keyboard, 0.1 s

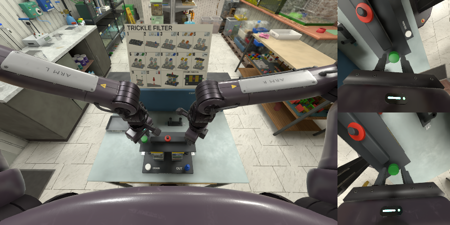R 111 504 229, 0 100 0, 56 0 83, 40. L -119 503 232, -1 100 0, -56 0 -83, 40. Base. Head 0 52. Camera 724, 0 79 61, 100 0 0

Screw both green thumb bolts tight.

R> r5 q8 L> r5 q7
